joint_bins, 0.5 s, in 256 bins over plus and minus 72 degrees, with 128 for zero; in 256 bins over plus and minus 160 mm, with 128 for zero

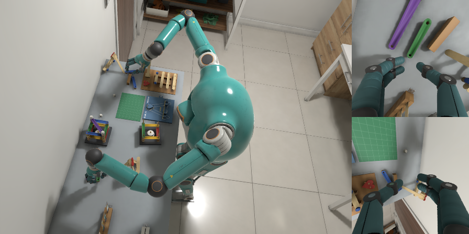R joints 78 93 -63 135 64 -73 70, 454 -306 206, 55 -8 -83, 84 0 55, 30, tips 0 -24 146, 12 23 147, -12 22 146. L joints 66 50 -42 72 -112 95 -128, 567 308 62, 1 0 -100, -91 -41 -1, 24, tips 0 21 145, 12 -20 146, -12 -20 146. Torso joints 471. Base. Camera 370 858 1421, -12 -57 -81, -99 1 14

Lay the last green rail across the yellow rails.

128 128 128 128 128 128 128 60 128 128 128 128 128 128 128 128 128 126 124 124 125 125 122 126 48 128 128 128 128 128 128 128 128 128 128 128 128 128
